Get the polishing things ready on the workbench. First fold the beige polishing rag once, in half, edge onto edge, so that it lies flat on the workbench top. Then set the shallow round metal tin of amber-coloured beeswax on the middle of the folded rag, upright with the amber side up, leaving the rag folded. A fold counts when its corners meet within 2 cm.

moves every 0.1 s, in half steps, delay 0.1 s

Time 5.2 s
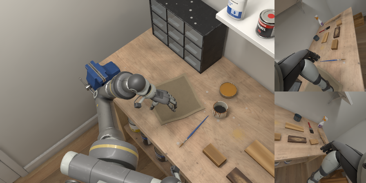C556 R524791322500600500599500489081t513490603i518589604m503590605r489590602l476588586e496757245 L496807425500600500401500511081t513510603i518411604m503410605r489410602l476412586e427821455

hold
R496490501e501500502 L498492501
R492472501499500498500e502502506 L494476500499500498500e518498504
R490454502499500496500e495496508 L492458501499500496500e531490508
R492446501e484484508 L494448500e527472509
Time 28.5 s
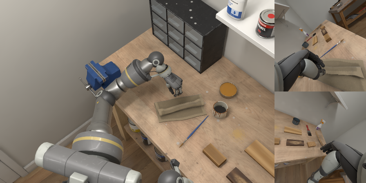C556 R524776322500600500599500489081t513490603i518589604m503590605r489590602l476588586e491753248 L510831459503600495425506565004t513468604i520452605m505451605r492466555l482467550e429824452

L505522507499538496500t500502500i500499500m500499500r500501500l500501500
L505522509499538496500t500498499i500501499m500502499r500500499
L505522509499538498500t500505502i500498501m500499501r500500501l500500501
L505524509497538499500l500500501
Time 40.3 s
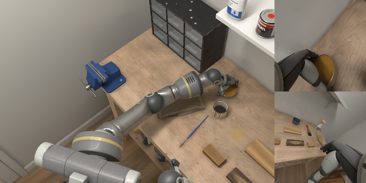C556 R524776322500600500599500489081t513490603i518589604m503590605r489590602l476588586e490753248 L579857475500600500410500457081t512515601i517412605m504411605r490411602l476413586e485812436

Lt500494502i500497499m500505500r500505500
Lt500499500m500505500r500505500
Li500498499m500505500l500502501
Lt500498501i500502501m500501501r500501500l500503501
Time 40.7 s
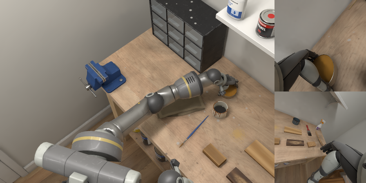C556 R524776322500600500599500489081t513490603i518589604m503590605r489590602l476588586e490753248 L579857475500600500410500457081t512511603i517409604m504415605r490416602l476415587e485812436

Lt500488503i500506502m500503500
Lt501479504i500511503m500504500
Lt501477503i500511503m500507500
Lt500478503i500515503m500513499r500501500
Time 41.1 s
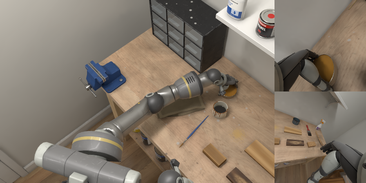C556 R524776322500600500599500489081t513490603i518589604m503590605r489590602l476588586e490753248 L579857475500600500410500457081t513508604i518412604m504416605r490418602l476418588e485812436

Lt500476503i500516503m500515499r500504500l501503502
Lr500506500l501504502
Li499514503m500514500
L500492500
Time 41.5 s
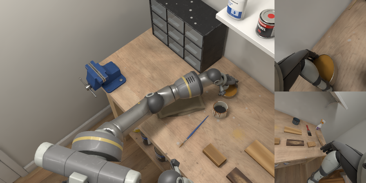C556 R524776322500600500599500489081t513490603i518589604m503590605r489590602l476588586e490753248 L579857475500600500410500457080t513509604i518414605m503417605r490421602l477421590e485812436

L500472500
L495448498
L486428497
L463432492500504500500
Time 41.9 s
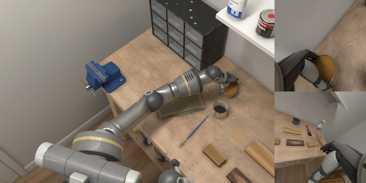C556 R525776322500600500599500489081t513490603i518589604m503590605r489590602l476588586e490753248 L578849475500600500410500457081t513509604i517414605m503417605r489422602l477422590e484811437

L434448483499506498500e413488564
L411470477500508500500t498474503i500512502
L401486474500508500500
L401494472498508501500e380396561
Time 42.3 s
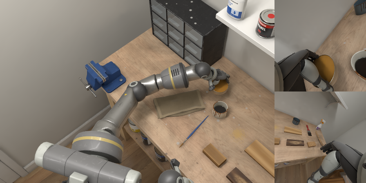C556 R524776322500600500599500489081t513490603i518589604m503590605r489590602l476588586e490753248 L560839471501600501408501462080t512509604i518415605m503417605r489422602l477422590e460804453

L402498472498510501500e398342541
L402500472498508501500e418320515
L401502472498508501500
L401500472498508501500
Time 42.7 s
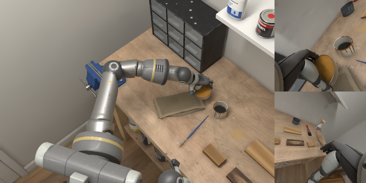C556 R524776322500600500599500489081t513490603i518589604m503590605r489590602l476588586e490753248 L539839464500600502405501468080t512509604i518415605m503417605r489422602l477422590e442770458

L403502478496506501500
L416506479498506501500
L432514482500506500500
L448522487
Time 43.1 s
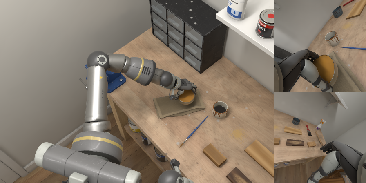C556 R524776322500600500599500489081t513490603i518589604m503590605r489590602l476588586e490753248 L522840460500600501404501472080t512509604i518415605m503417605r489422602l477422590e434756454

L470528494498502501500
L488524496
hold
L500502500
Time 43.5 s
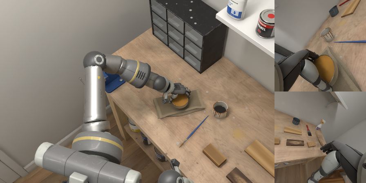C556 R525776322500600500599500489081t513490603i518589604m503590605r489590602l476588586e490753248 L516846459500600500404500473080t512509604i518415605m503417605r489422602l477422590e430755454

Lt500475504i498511503m502513500r500503500
hold
L500506500
L497518503
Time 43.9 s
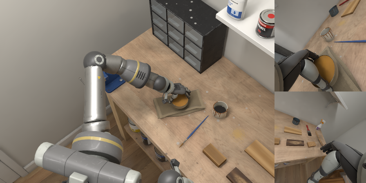C556 R524776322500600500599500489081t513490603i518589604m503590605r489590602l476588586e490753248 L517846459500600500404500473081t512510603i517414605m504417606r489422602l477422590e431755454

L496528506
L496532506
L497528503
L498522501
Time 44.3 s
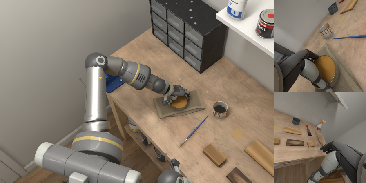C556 R524776322500600500599500489081t513490603i518589604m503590605r489590602l476588586e490753248 L516852460500600500404500474081t512511603i517414605m504418606r489422602l477422590e431760456

L498514501
hold
Lt501474504i499512502m500511499
hold
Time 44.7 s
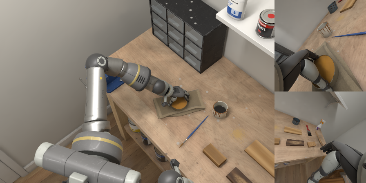C556 R524776322500600500599500489081t513490603i518589604m503590605r489590602l476588586e490753248 L516854460500600500404500473081t512511603i517414605m504418606r489422602l477422590e431762456

hold
Lt500486503i499507502m501506500r500501500
Lt500499500i500501500m501500500r500499500
Lt499500500i500499500m500499500l500499500
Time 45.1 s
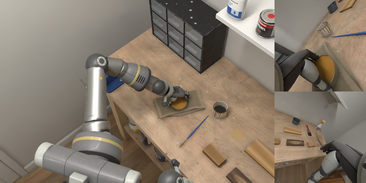C556 R524776322500600500599500489081t513490603i518589604m503590605r489590602l476588586e490753248 L515854460500600500404500473081t512511603i517414605m504418605r489423602l477422590e431762456

Lt499500500i500498499m500498500r500498500
Lt499500500r500498500l500499499
Li500498499m500498500r500498500l500499499
Lt500503498i500494497m500495500r500495500l500496498
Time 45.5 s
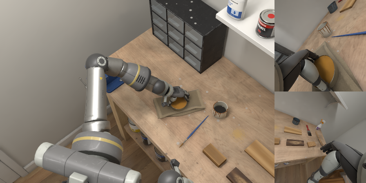C556 R524776322500600500599500489081t513490603i518589604m503590605r489590602l476588586e490753248 L515854460500600500404500473081t512514602i517413605m504416605r489421602l477422590e431762456

L500502500t501506496i501486493m500488497r500492500l500494497
Lt501509494i501484490m500487495r500484496l499488494
Lt501505497i501487492m500490495r501485495l499486492
Lt500501499i500498498r501488495l499486490
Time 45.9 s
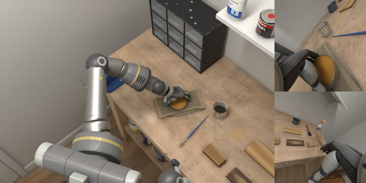C556 R524776322500600500599500489081t513490603i518589604m503590605r489590602l476588586e490753248 L515854460500600500404500473081t513520598i518400599m504404602r489409601l477415588e431762456

Li500502501
Lt501499501i500504502r500498499l500496497
Ll499497497
Lt500501500
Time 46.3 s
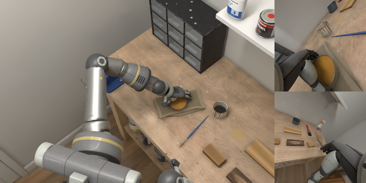C556 R524776322500600500599500489081t513490603i518589604m503590605r489590602l476588586e490753248 L515854460500600500404500473081t513520598i518401599m503401600r490401597l477406581e431762456

Lt499500500
L500488500
L500466500
L497442497
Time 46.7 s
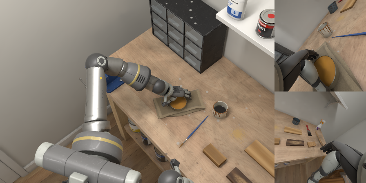C556 R524776322500600500599500489081t513490603i518589604m503590605r489590602l476588586e490753248 L515852460500600500404500473081t513520598i518402599m503401600r490401597l477406581e431761456

L490420489
L482410479
L471410466
L465416457e456430450
